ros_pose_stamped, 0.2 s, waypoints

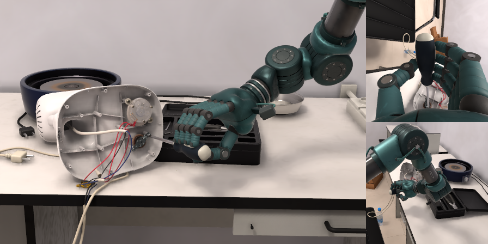R 425 373 118, -49 73 -48, -8 51 86, 24, tips 0 -23 145, 35 19 146, 12 19 146, -12 18 146, -35 16 146. Camera -571 403 510, 94 -1 -33, 0 -100 2
pose: {position: {x: 0.4247, y: 0.3731, z: 0.1185}, orientation: {x: 0.157, y: -0.844, z: -0.471, w: 0.202}}
gripper: {position: 0.0237}
thumb: {thumb_x: 0.0000, thumb_y: -0.0234, thumb_z: 0.1445}
index: {index_x: 0.0345, index_y: 0.0186, index_z: 0.1462}
middle: {middle_x: 0.0115, middle_y: 0.0193, middle_z: 0.1457}
ring: {ring_x: -0.0115, ring_y: 0.0177, ring_z: 0.1463}
little: {little_x: -0.0345, little_y: 0.0158, little_z: 0.1462}

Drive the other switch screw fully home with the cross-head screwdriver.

pose: {position: {x: 0.4247, y: 0.3751, z: 0.1205}, orientation: {x: 0.187, y: -0.904, z: -0.344, w: 0.173}}
gripper: {position: 0.0092}
thumb: {thumb_x: 0.0000, thumb_y: 0.0054, thumb_z: 0.1316}
index: {index_x: 0.0345, index_y: 0.0059, index_z: 0.1416}
middle: {middle_x: 0.0115, middle_y: 0.0045, middle_z: 0.1399}
ring: {ring_x: -0.0115, ring_y: 0.0068, ring_z: 0.1423}
little: {little_x: -0.0345, little_y: 0.0059, little_z: 0.1429}
